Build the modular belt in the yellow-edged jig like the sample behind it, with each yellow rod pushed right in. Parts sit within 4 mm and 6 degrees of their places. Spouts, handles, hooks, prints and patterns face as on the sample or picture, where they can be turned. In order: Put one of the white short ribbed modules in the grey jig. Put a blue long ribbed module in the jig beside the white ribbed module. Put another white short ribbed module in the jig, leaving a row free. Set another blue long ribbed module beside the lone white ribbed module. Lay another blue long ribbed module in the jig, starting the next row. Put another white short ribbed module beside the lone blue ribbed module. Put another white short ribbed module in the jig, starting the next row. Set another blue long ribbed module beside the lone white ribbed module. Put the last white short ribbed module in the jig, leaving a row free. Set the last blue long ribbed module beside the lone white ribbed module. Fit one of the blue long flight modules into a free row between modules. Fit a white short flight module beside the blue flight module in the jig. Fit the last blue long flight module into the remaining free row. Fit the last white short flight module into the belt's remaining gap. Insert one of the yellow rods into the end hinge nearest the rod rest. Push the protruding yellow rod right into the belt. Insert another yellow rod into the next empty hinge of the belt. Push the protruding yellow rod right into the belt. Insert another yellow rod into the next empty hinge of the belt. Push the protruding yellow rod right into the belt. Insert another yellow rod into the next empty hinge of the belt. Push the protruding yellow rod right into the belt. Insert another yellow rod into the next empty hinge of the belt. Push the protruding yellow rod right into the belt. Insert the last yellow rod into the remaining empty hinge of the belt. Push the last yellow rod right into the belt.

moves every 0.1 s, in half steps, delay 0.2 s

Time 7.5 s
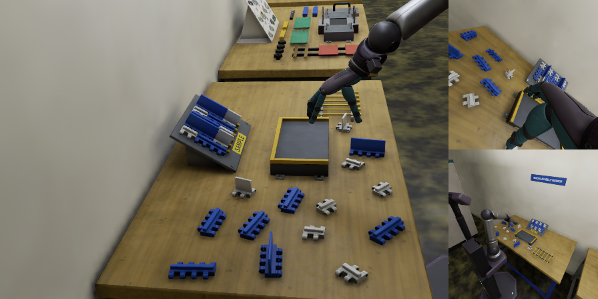C527 R560644561500600500402500519096t515488623i521606624m504606625r487607622l472604602e663546571

R504548502e500550500
R502546502e502550500
R502550502e498552500
R502550502e500552500
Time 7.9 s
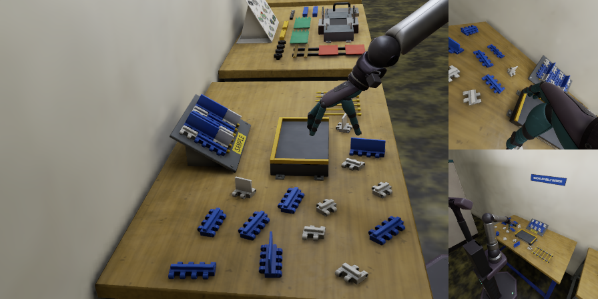C527 R561652561500600500402500519096t515488623i521606624m504606625r487607622l472604602e663554571

R502550502e500552500
R502550502e500552500
R502548500e500552500
R504550501e500552500
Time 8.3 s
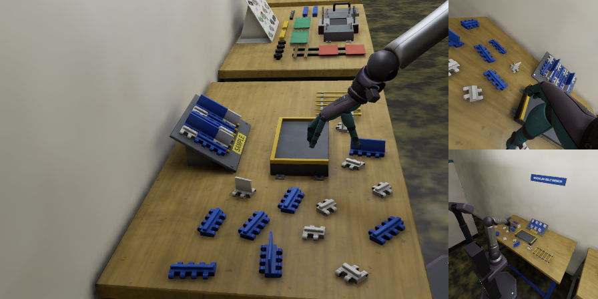C527 R560662561500600500402500519096t515488623i521606624m504606625r487607622l472604602e663564571

R504548501e502550500
R502542502e504550502
R502530502e505544505
R502518502e503530504
